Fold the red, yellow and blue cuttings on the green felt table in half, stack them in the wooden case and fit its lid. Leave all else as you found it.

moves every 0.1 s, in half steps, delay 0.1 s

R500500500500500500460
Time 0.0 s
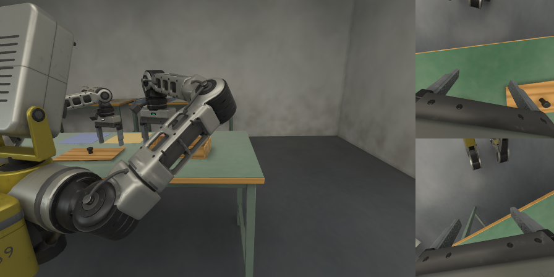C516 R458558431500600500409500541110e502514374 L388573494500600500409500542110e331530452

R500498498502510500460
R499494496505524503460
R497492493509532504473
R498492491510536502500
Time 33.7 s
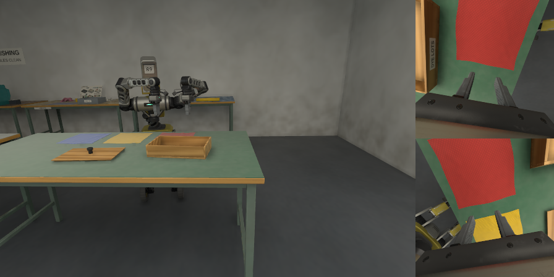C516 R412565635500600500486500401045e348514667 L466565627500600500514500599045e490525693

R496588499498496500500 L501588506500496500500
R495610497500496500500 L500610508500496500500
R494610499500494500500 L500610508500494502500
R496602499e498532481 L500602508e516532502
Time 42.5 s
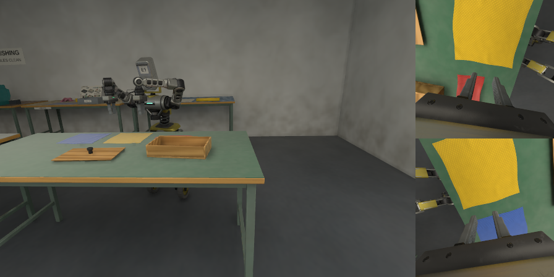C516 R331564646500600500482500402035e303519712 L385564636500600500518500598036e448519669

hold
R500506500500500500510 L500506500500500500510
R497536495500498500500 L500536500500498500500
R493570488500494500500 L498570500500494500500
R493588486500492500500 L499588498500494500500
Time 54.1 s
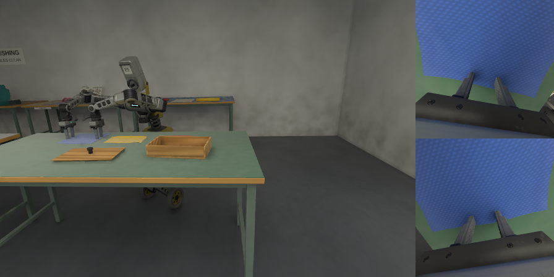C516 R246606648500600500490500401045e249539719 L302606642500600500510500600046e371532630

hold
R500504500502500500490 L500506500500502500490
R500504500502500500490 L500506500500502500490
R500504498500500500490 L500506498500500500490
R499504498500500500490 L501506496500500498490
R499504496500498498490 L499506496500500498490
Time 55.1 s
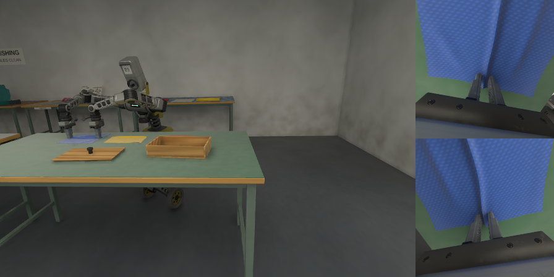C516 R246606647500600500490500400015e249539718 L302606641500600500510500599016e371532630

hold
R500504500500500500495
hold
hold
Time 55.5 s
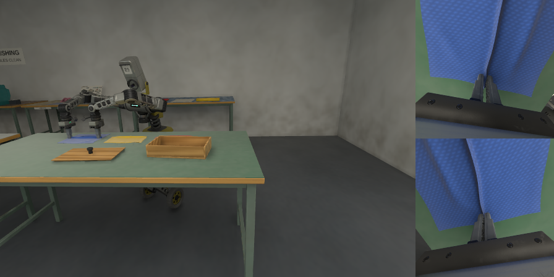C516 R246606647500600500490500400002e249539718 L302606641499600500510500599008e371532630

R497466485494500501500 L501466486494500499500e502474511
R495428468487502501500 L499428469486500499500
R495408450479500503500 L495410452477500501495
R494416437472500504500 L494418439471500501500
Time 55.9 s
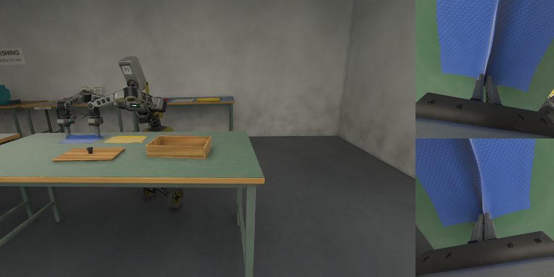C516 R246598644500600495490495401002e250537718 L302598638500600495510505599007e372527632

R492422428469500503500 L492422430469500503500
R493426426467500502500 L492426428469500503500
R494436431466500504500 L494436429467500502500
R494452439466500504500e506488493 L494452439469500503500
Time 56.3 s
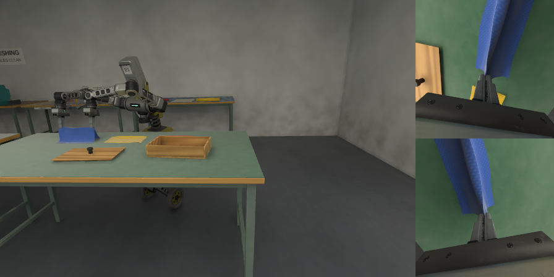C516 R244581629498597474490474404002e253533715 L300581624498596473510527596002e373519636

R495494468479500503500 L497492469479500503500
R500536502 L500536502
R502564535504500499500 L502564535504500499500
R506572561513500497500 L506572561513500499500
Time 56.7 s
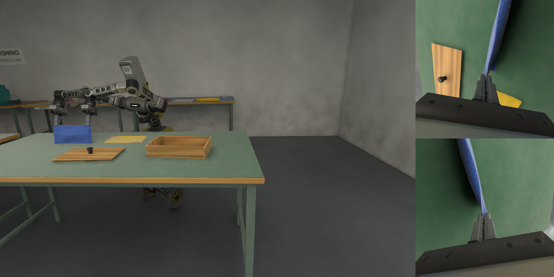C516 R244581623496591460491459409002e251534718 L300581617496591459509541591002e372518638

R507572574515500497500 L507572576515500499500e488512499
R507568576513500499500 L509570576513500499500
R507560567511500498500 L507560565511500498500
R508548555 L506548553509500498500
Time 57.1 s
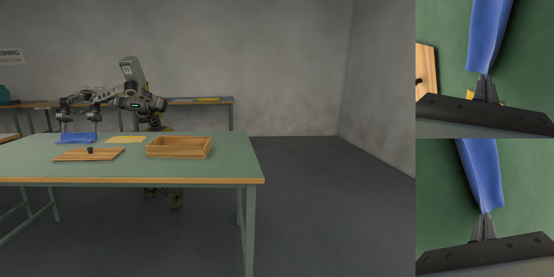C516 R245594636496594467490467406002e246536726 L301594631497594467510533594002e370520638

R505536540504500499500 L504536542
R503526531 L503524531502500500500
R502514517 L502512517
hold
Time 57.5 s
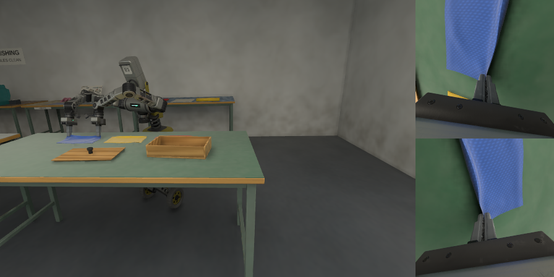C516 R246602646497596471490470405002e244539733 L302602640498595470510530595002e367522638

hold
hold
R500500500
hold
L500500500
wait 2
R500500500500500500533 L500502502500500500533
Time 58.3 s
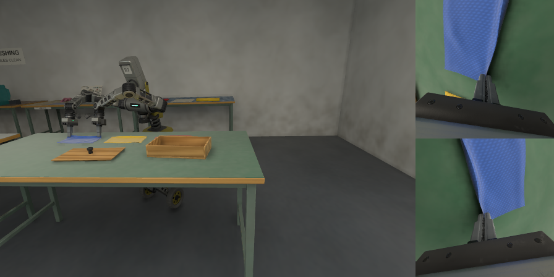C516 R246603647497596471490471405002e244539734 L302603641498596471510529595002e367522638

hold
L500500500
hold
R501484513 L501482513
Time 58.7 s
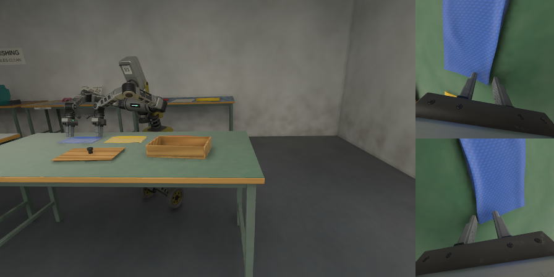C516 R246603647497596471490471405035e243539734 L302603641498596471510529595035e367522638

R504454536e500478537 L504452536
R505424540504500501500 L503426540504500501500
R505412524513500499500 L503414523513500499500
R513420499517502498500 L510420492517502498500
